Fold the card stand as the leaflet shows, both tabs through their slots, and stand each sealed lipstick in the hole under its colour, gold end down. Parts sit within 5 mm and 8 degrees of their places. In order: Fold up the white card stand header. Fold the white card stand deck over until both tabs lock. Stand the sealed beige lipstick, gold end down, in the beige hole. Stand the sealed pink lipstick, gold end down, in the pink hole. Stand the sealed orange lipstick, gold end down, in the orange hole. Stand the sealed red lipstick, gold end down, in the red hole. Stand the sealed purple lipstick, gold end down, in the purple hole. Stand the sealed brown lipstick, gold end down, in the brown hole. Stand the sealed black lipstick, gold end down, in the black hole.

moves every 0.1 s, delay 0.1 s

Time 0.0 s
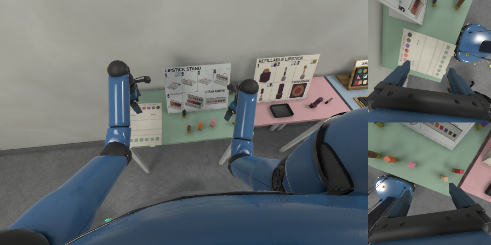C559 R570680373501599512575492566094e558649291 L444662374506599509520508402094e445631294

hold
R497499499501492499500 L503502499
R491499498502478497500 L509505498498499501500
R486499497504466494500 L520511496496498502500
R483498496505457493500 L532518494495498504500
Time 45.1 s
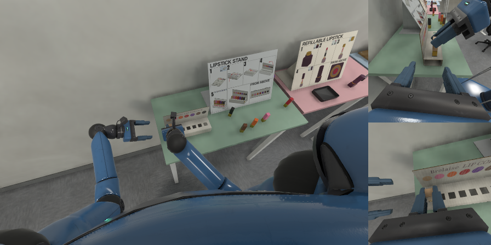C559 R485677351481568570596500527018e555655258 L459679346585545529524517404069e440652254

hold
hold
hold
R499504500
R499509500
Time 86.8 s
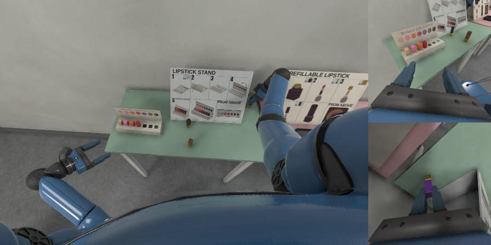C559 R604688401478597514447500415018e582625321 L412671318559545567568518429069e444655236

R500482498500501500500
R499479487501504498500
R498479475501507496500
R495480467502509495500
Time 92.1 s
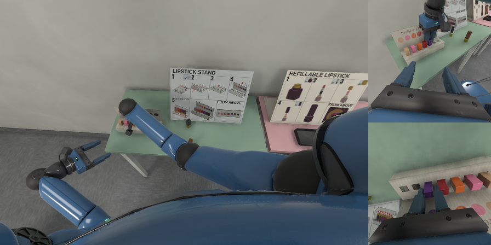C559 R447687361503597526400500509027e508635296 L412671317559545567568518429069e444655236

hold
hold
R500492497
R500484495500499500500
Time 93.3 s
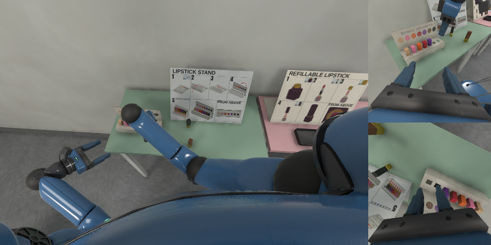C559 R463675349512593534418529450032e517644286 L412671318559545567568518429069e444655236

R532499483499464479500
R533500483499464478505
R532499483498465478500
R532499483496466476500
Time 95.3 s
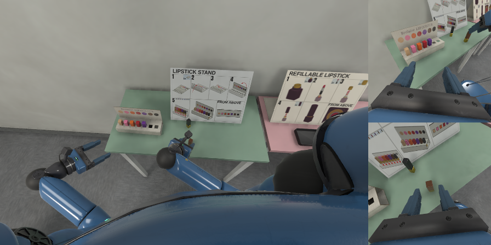C559 R508681329534575557586500449045e556655258 L412671318559545567568518429069e444655236

R508517513500498500500
R505513510
R503507505
hold
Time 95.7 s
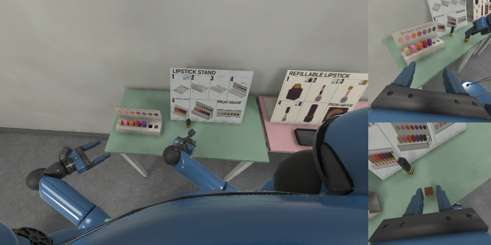C559 R512688334533575558587500451034e558655256 L412671317559545567568518429069e444655236

hold
R500499500500500500478
hold
hold
hold
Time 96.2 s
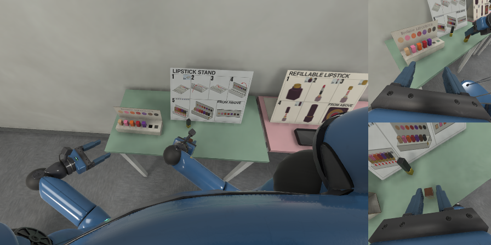C559 R512688335532575558587500451030e558655256 L412671317559545567568518429069e444655236

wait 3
R500500500500500500493
hold
hold
R500491500
R498481500
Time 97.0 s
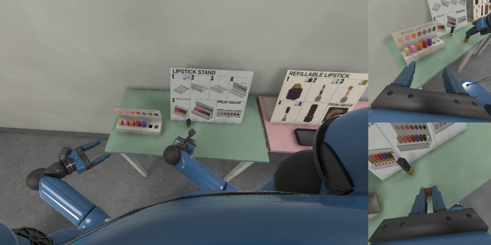C559 R512687334533575558587500451018e558655256 L412671317559545567568518429069e444655236

R491468504501500502500
R481458509502499504500
R467460515502497505500
R455469520502495504500
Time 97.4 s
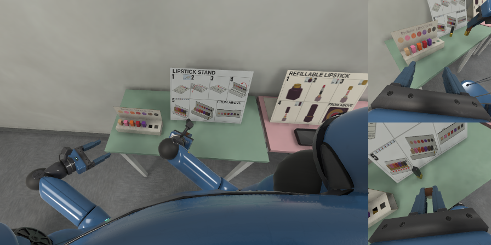C559 R505672337528575560588505453018e553655260 L412671318559545567568518429069e444655236

R446482524501491501500
R442494526500487499500
R441499527500486499500
R442502526499486499500
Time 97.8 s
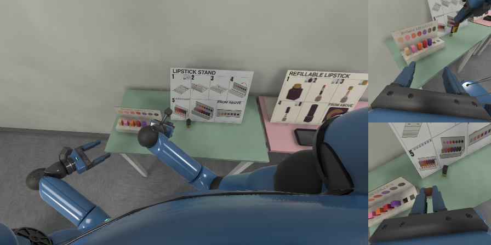C559 R482666348519575564594505466018e536653270 L412671317559545567568518429069e444655235

R446508524499486498500
R452514521500486497500
R466515514500489498500
R481513507500492499500
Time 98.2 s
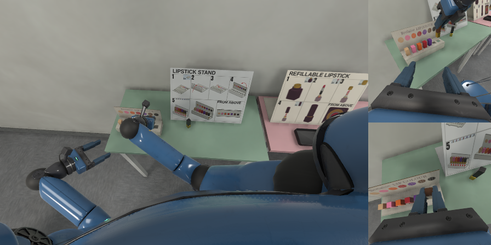C559 R459670358509575566599501485018e521647279 L412671317559545567568518429069e444655235

R492507503
hold
hold
hold
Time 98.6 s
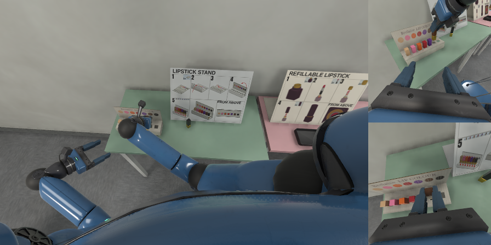C559 R455672359506575566600500490018e519646280 L412671317559545567568518429069e444655236

R500505500
R501509499500499499500
R502511499
R501510500
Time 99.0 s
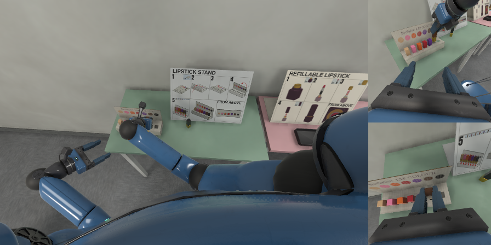C559 R456675359506574566600499491018e520646280 L412671317559545567568518429069e444655235

R500508500
R500506500
hold
R500501500
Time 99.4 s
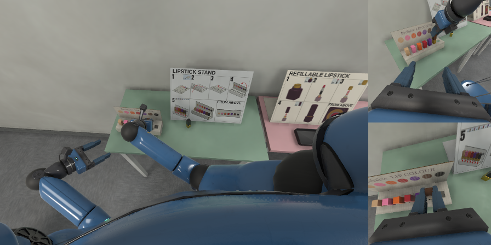C559 R456678359506574566600499491018e520647280 L412671317559545567568518429069e444655236

hold
hold
R500503499
R500508499
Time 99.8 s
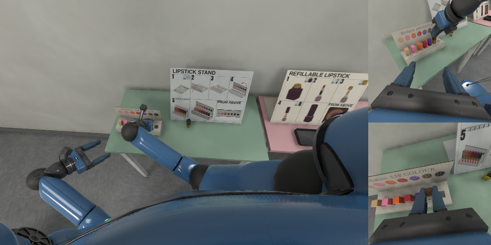C559 R456679359506574566600500491018e520647280 L412671317559545567568518429069e444655236

R500514500
R500518500
R501515500
R501510500500500500510
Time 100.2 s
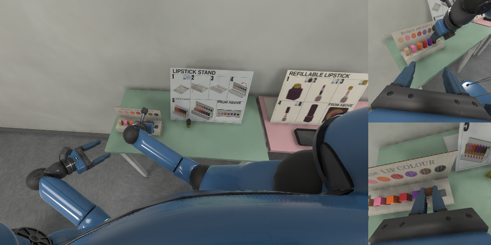C559 R456686359506574567600499491018e521647279 L412671317559545567568518429069e444655236

R500506500500500500506
hold
hold
hold
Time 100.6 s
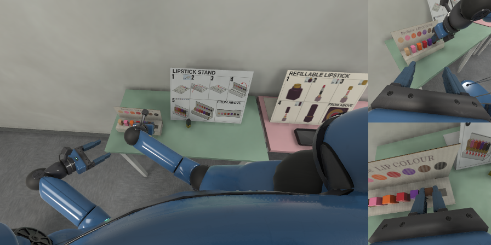C559 R456687359506574567600499491026e521647279 L412671318559545567568518429069e444655236

hold
hold
hold
R500493495
R500486489
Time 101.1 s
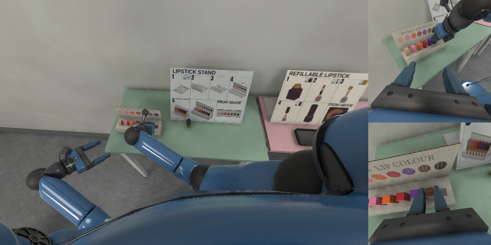C559 R456687359506574566600499491024e521647279 L412671317559545567568518429069e444655236

R504477484500502500500
R512472483500507501507
R532475493501517501500
R553483504501527500514
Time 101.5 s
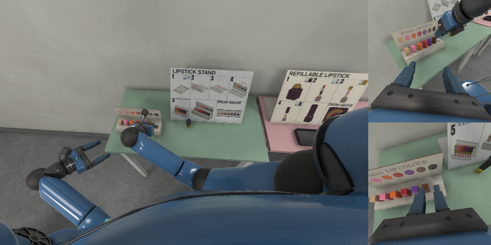C559 R460677353510574566599501483024e523648277 L412671318559545567568518429069e444655236

R564492508501532500500
R566498509503533499505
R563505508504529497500
R555510506504524495500
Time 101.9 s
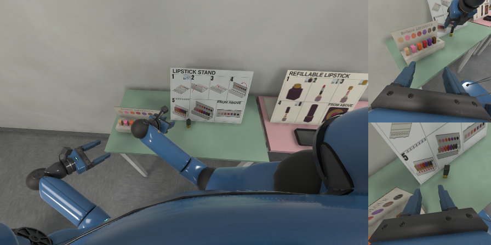C559 R487674356539572557581502441043e527649278 L412671317559545567568518429069e444655235

R540510504503517495500
R524507503501510497500
R511504502500505498500
R503501500500502499503
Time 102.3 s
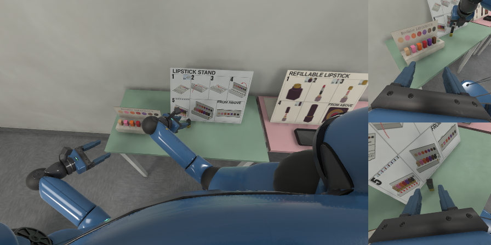C559 R502678358555568548566500425043e530650279 L412671317559545567568518429069e444655236

R501500500
hold
hold
hold
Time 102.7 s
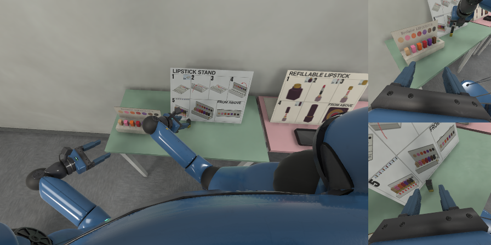C559 R502678358555568548566500425046e530650279 L412671317559545567568518429069e444655236

hold
R503505503
R508510507500499500494
R512514511
R514517513500500500488
